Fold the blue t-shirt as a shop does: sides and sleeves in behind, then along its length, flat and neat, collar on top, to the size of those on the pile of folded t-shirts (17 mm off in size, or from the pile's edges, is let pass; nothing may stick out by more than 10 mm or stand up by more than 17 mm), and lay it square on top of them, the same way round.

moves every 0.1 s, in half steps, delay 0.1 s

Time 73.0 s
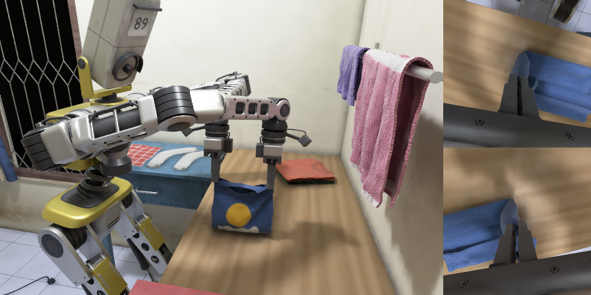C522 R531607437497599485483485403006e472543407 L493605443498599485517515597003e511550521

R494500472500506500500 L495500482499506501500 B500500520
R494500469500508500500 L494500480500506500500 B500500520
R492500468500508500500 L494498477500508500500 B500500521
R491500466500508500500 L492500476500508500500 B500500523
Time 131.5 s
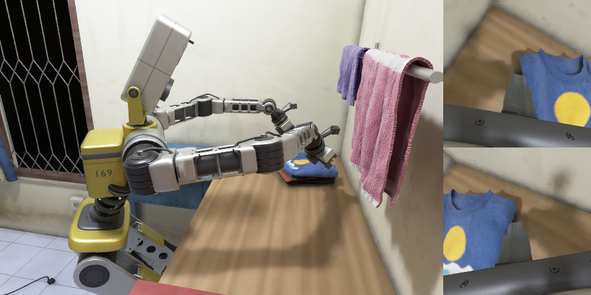C522 R597621503556572540548511413000e525576422 L587621569568573493502489401000e477582578

R518534504504496496500 L516532510500502494500
R520536502504496496500 L517536508498502493500
R520536502504496496500 L517536508498502493500
R520534502504496496500 L517536508500502494500
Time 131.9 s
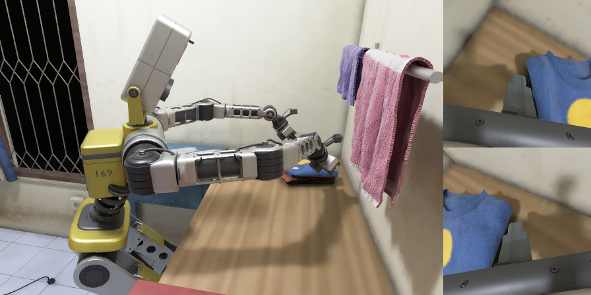C522 R601628504557569544551511415000e525582423 L590628571572569492500488401000e479587576

R510522501 L511522505
R503508500
hold
hold
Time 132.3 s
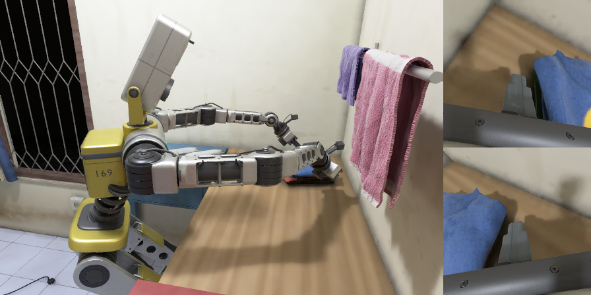C522 R604632504558567546553512416000e525586425 L592633572573568491499488401000e480590574

R506502508500502500500 L507502496
R512504517500504500500 L515502490
R509506520500504500500 L515502487
R506504517500504500500 L512502487
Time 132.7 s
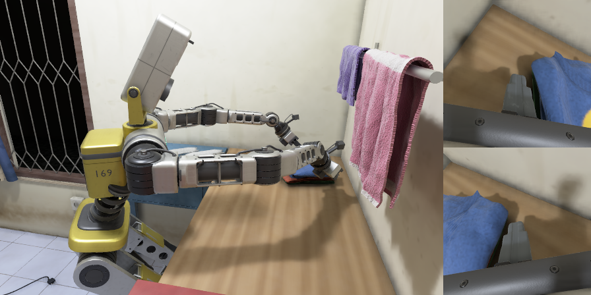C522 R605633506559567545552512415000e524587428 L594633571573568491499488401000e482591572

R503500514 L508500489
R499500513 L503500489
R499500513 L501500490
R499500513 L503500489
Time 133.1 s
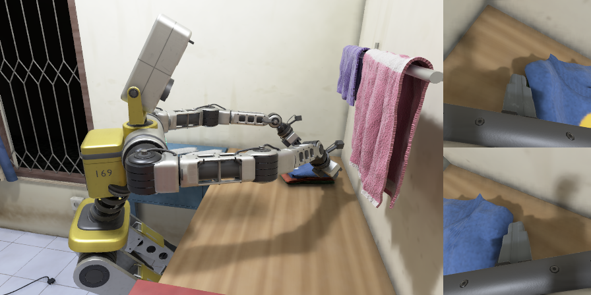C522 R605633509559567544550512414000e524588433 L596633569573568491499488401000e484591570

R499500513 L503500489
R497500511 L503500489
R497500511 L503500489
R499500510 L503498489
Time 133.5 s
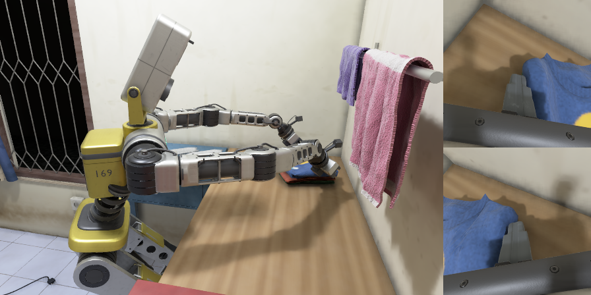C522 R605633512559567544550512414000e523588436 L596633566573568491499488401000e484590570

R497498511 L501498490
R497498511 L501500490
R499500510 L501500490
R499500507 L500498492
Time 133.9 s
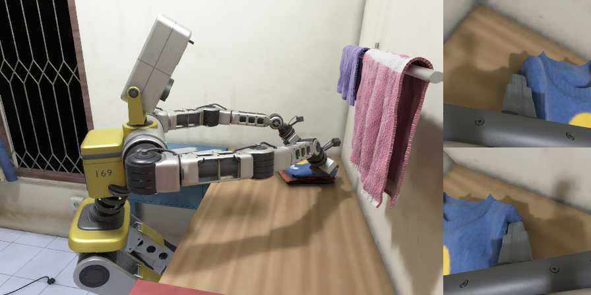C522 R605633514559567544550512414000e522588439 L597633564573568491499488401000e485590569

hold
L500500500
hold
hold
R501500496 L499502504
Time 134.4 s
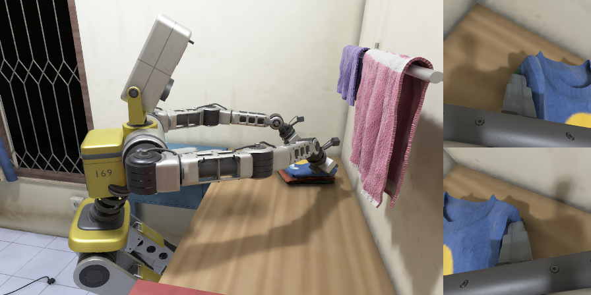C522 R604633515559567544550512414000e522588440 L597633563573567491499488401000e485590569

R503500491 L499502510
R504500487 L499500516
R503500486 L499498516
R504500482 L497498517
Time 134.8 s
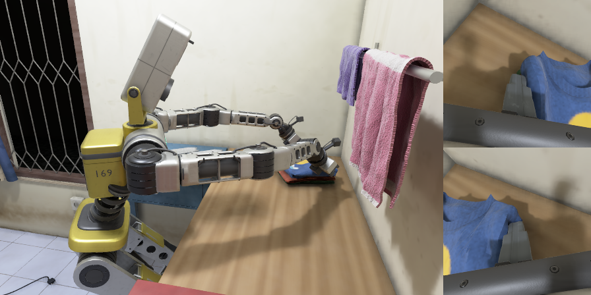C522 R605633514559567544550512414000e522588438 L597633565573568491499488401000e484590569

R504498482 L497500517
R504498484 L497500517
R503500486 L499500516
R504500487 L500500514
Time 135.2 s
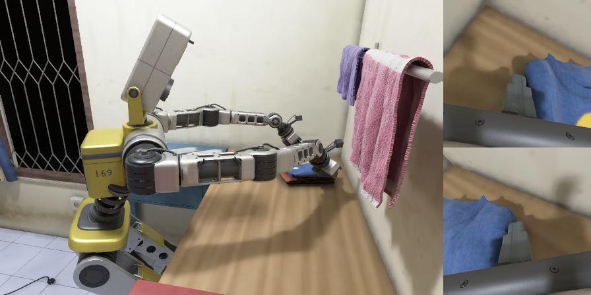C522 R606633510559567544550512414000e523588434 L596633568573568491499488401000e484591570

R505498489 L499500510
hold
R499500499 L500500503
hold
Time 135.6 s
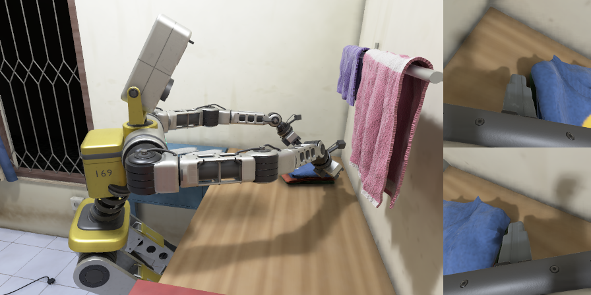C522 R606633508559567544550512414000e524587432 L596633571573567491499488401000e484591570

hold
R499484507503504500510 L500488492497500500510
R495470514507504501519 L501476482493498499518
R490468519507504501500 L500470480491498497500
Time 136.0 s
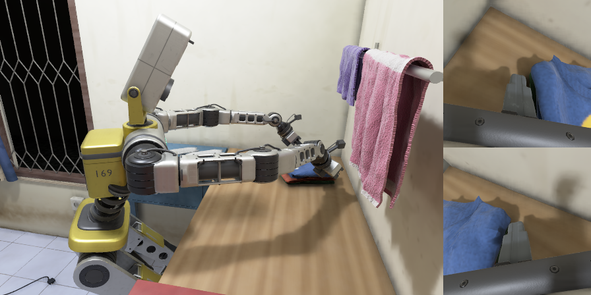C522 R606632508560567544549513414002e524587432 L596632570573568491499487401006e484591570

R492476514506504503510 L501476482493498499509
R493480513506504503500 L501482484493498499500
R496482513509504503509 L501486484493498499509
R496488513509504503500 L501490490491498497500
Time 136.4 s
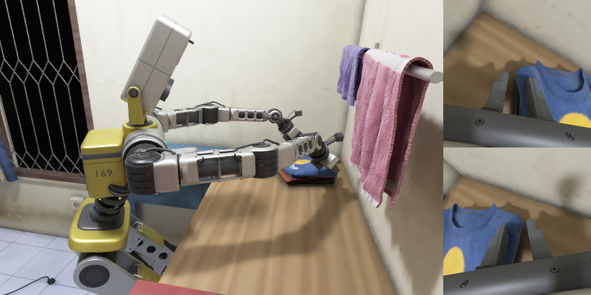C522 R604626512560565546546518413029e524584433 L596626566574566488500482402027e483588571

R497494509507504501500 L500494492493498499500
R497498506504502501500 L500500494
R500504503501500501504 L501502496499500499503
R501508504 L503508497
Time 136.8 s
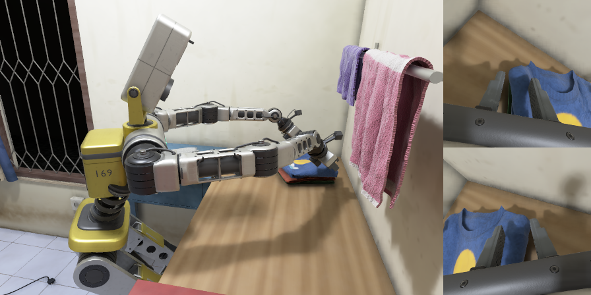C522 R604624514560564548544523413038e524583433 L596625564575565486502477403036e483588571

R501512504 L503512497
R501516504 L503514497
R501520504500500500504 L504518499500500500503
R503524503 L504524499
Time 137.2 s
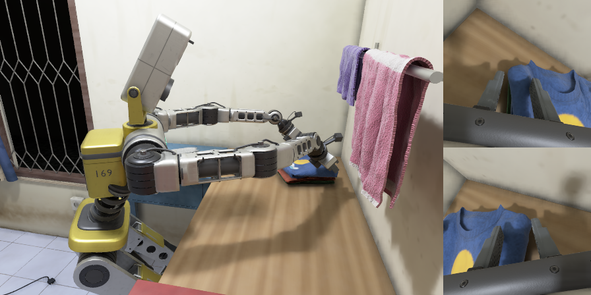C522 R604626515560564548544524413042e523585435 L597627563575564486501477403039e483589571

R504526501 L503524500
R503516500 L501516501
R500504500500500500492 L501506499500500500493
R497498503 L501498496
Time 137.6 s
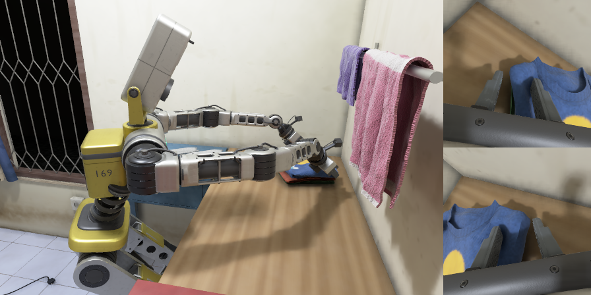C522 R605631515560564548544524413046e523588436 L598632563575564486502477403042e484592570

R497498506500500500493 L500498494500500500491
R497498509 L500498492
R496498507500500500492 L500498492500500500492
R496498507 L500498492
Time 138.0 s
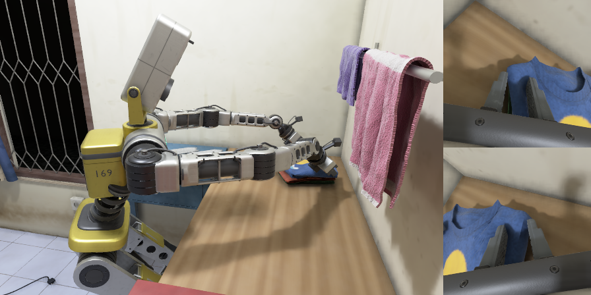C522 R604631516560564548544524413030e523588437 L598632562575564486501476403029e484592569

R496498507500500500492 L500498494500500500493
R496498510 L500498494
R496498507500500500494 L500498492500500500495
R497498506 L500498492
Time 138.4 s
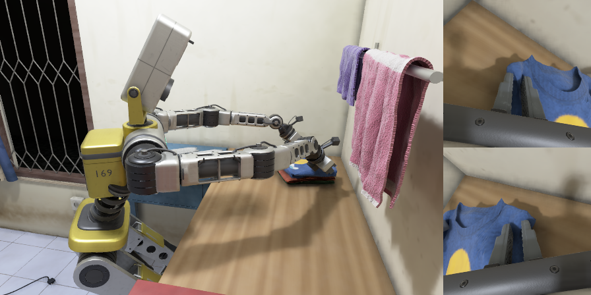C522 R603630518560564548544524413014e522588438 L598631561575564486501476403014e484591570

R497498506499500499495 L501498493500500500495
R496498510 L501498493
R496498507500500500500 L500498492
R497498503
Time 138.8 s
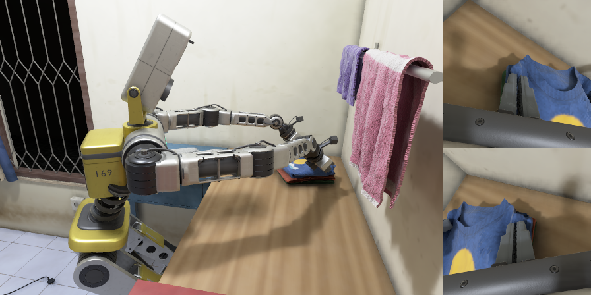C522 R602630519560564548544523413002e522587439 L598631559575564486501477403004e484591569

hold
hold
hold
R499490501 L499488499e500484503
R497478500e501480496 L496476499e496478507
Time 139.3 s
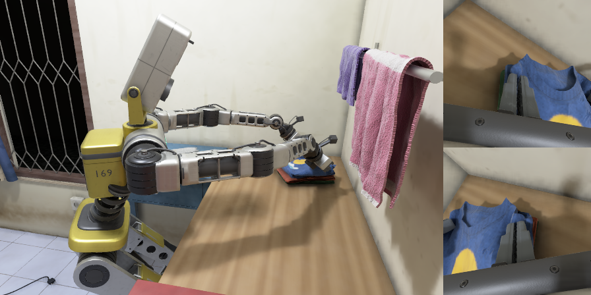C522 R602630520560564548544523413002e522587439 L598630558575564486501476403004e484591569

R493470499 L493470499
R491470497 L492470500
R489474497 L489470500
R489470497 L486468497
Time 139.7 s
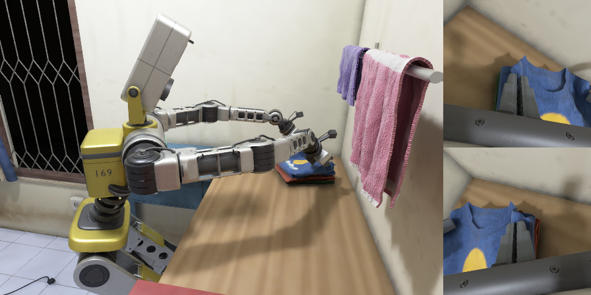C522 R601624520560564548544523413002e522583438 L596625558575564486501476403004e483586571

R486468497 L484468496
R484468496 L483468497
R479468496501500499500 L480466498
R474464498 L474464498500502497500
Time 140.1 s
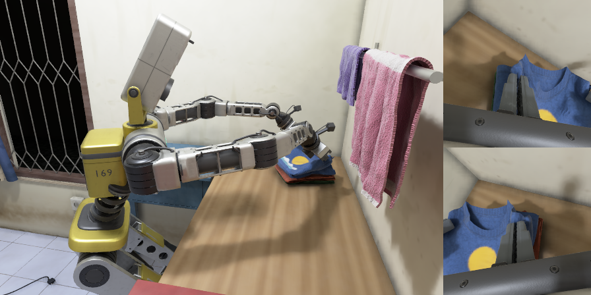C522 R598617519560564548544523413002e523578434 L593617557576564486501476403004e480582575

R469462495501498499500 L469462495
R465462494503496497500 L465462494499502496500
R462466491 L460464492
R460470492504498499500 L460468492499504499500
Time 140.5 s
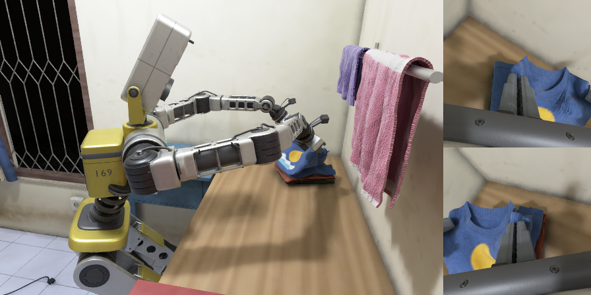C522 R591609518561562550546524414002e523572427 L586609556577562485500476403004e474578581

R460472495 L462474494499504499500
R462476494501498499500 L462476494497502497500
R460478495501496499500 L460478492497502497500
R460480492 L460480492499504499500
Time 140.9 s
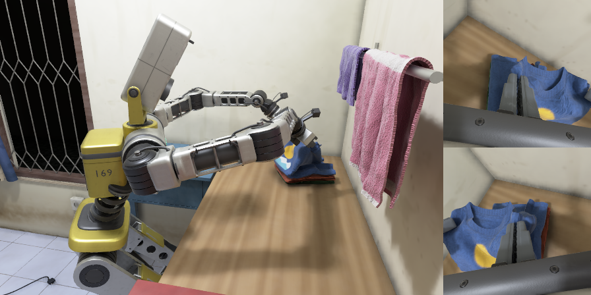C522 R582603516561560552547525416002e523567421 L578603555578561482498475403004e466576586

R459484494503498500500e494480477 L460484492500504497500
R462488494e494482480 L462488494
R476492496e496490487 L476492496
R493496499
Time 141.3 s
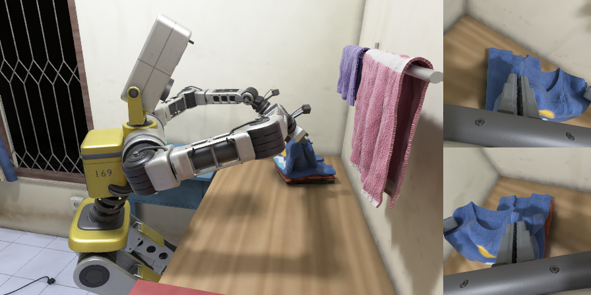C522 R573599515560559554549526417002e522563416 L569599553579559480495474403004e459575590

R500502500500498500500
hold
R500500500
hold
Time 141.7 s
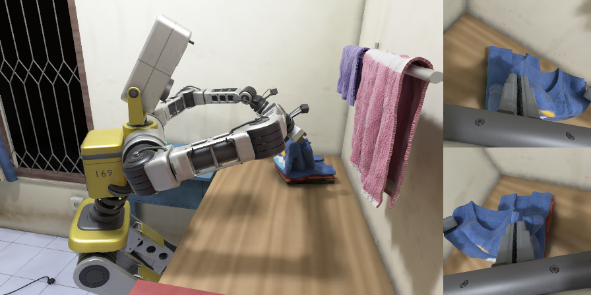C522 R572599515560559554550526417002e522563415 L568599553578559480495474403004e458575591

hold
hold
hold
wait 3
R483498497 L483498497499502499500
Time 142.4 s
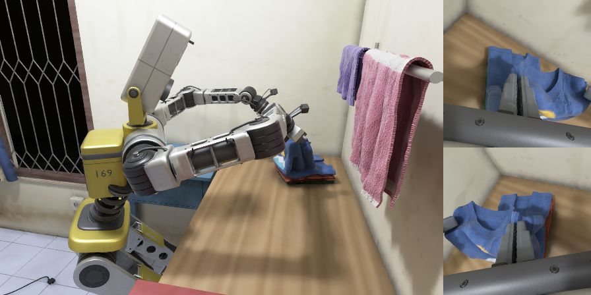C522 R572599515560559554550526417002e522563415 L568599553578559480495474403004e458575591

R467496494501500499500 L466496495
R462496491501498499500 L460494495499502499500
R462498491503498500500 L462496494e468496513
R463500492 L462500494499502499500e465496513
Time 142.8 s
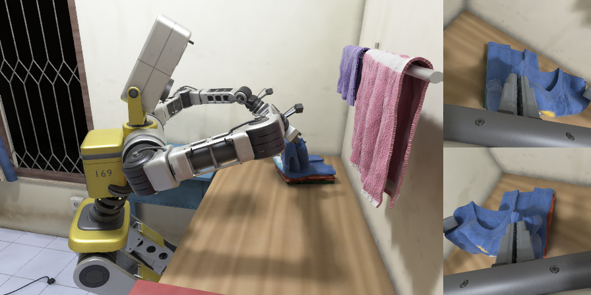C522 R567598514560558555550526418002e521562412 L562598552579558479494474404004e454576593

R463498492501498499500 L460498495
R460500492 L460500495499502499500
R460500492500498500500 L460500495
R460504492501498501500e496492487 L459504494497502500500
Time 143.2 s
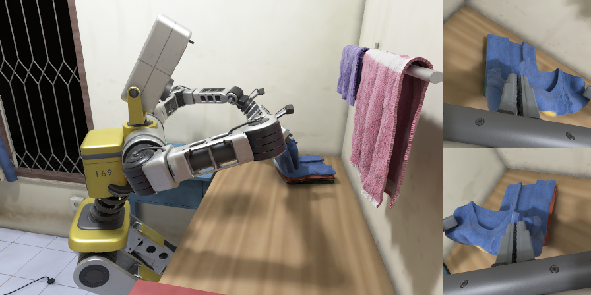C522 R558598512560557557551527419002e521561409 L553598551579557478492473404004e446576596

R457510492501498501500 L459510494
R457520492501498501500 L457518492499502501500
R457526492501498501500 L456526494499504501500
R456532491501498501500 L456532494
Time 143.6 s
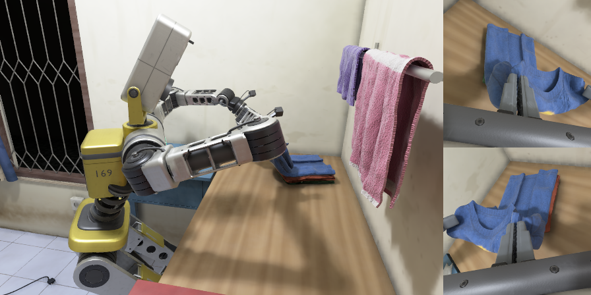C522 R549600510559556558552528420002e520561407 L544600549579557476491472405004e438578598

R457534492501498501500 L457534495499502501500
R460534492e503510500 L459534494499502501500
R463534492500498503500e503510500 L462534494499502501500
R465534494e506514500 L466534495499502501500
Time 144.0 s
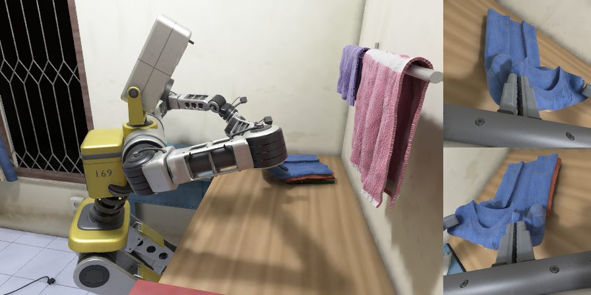C522 R539607508557556559553530421002e521564406 L534607548578557474490471405004e430581599

R467534494500498503500e506518503 L469534495497502503500
R469536495500498503500e506520506 L469534495
R472536495503498503500e506522503 L470534496499502501500
R473536493 L472538495499504501500
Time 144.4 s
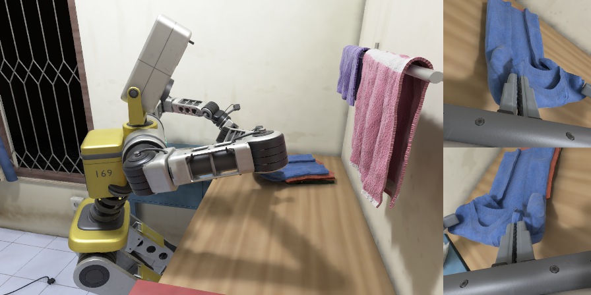C522 R532615507555557561554531422002e522568406 L527615547577557473489469406004e423584599

R473536493500498503500 L473538496497502503500
R474540495500498503500 L476538496497502503500
R479538496500498503500 L479538496
R487522499 L486524497
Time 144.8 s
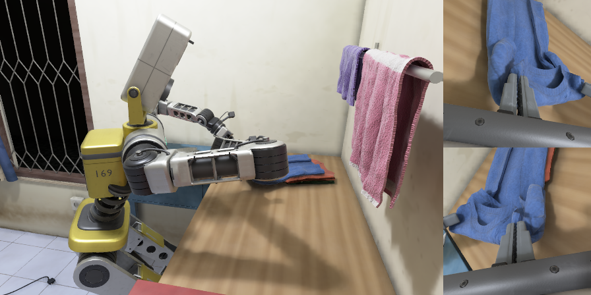C522 R526623505554557562554533423002e524574407 L521623546576558470488467406004e418586599

R494506500
hold
hold
hold
hold
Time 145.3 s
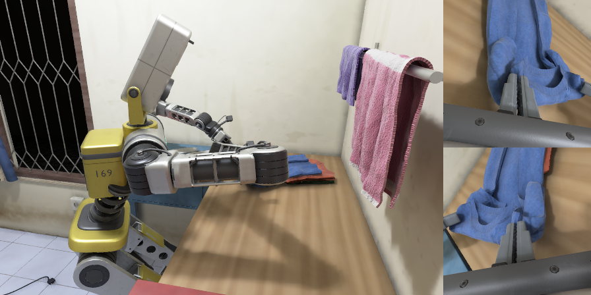C522 R524626505553558562554533423002e524576408 L519626546575558470488467406004e416586599

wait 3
R503512500 L501512501
R503524500501500501500 L503522500499502501500
R503526500e503512497 L503526500
R503524500501498501500 L503524500
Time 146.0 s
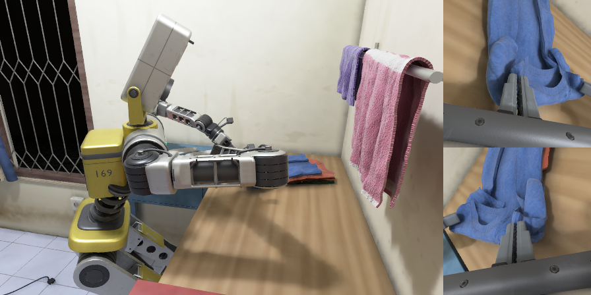C522 R525630505553558562554534423002e524578408 L520629546575559469487467407004e417586599

R501520501 L501520501497500500500
R501518499 L500518500
R500514500500500503500 L500516500499502501500
R500512500 L500514500
